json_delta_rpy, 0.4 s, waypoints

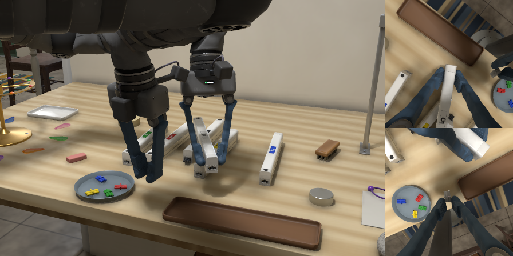R 424 111 72, 9 5 -99, 52 -85 0, 12. L 546 120 74, -8 -30 -95, -97 25 0, 20. Camera 261 -555 410, 32 88 -35, 94 -35 0

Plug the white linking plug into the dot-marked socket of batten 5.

{"right": {"position": {"x": -33.5, "y": 15.9, "z": 0.1}, "rotation": {"roll": 0.0, "pitch": 0.0, "yaw": -10.1}, "grip": 0.00}, "left": {"position": {"x": 10.5, "y": -11.3, "z": 0.9}, "rotation": {"roll": -0.2, "pitch": -0.2, "yaw": 19.6}, "grip": 0.00}}
